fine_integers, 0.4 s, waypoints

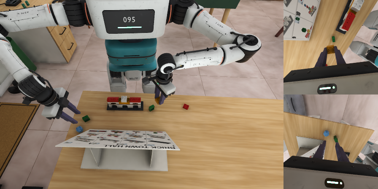R 399 -295 109, 1 19 -98, -100 7 0, 41. L 327 137 123, 0 1 -100, -89 -46 0, 30. Base. Camera 706 16 741, -56 4 -83, 6 100 1
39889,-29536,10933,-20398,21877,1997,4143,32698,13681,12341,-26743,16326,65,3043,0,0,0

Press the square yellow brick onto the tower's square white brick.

39899,-29541,10960,-20391,21870,2008,4143,29515,-1677,14252,-22420,21965,42,2044,0,1,4
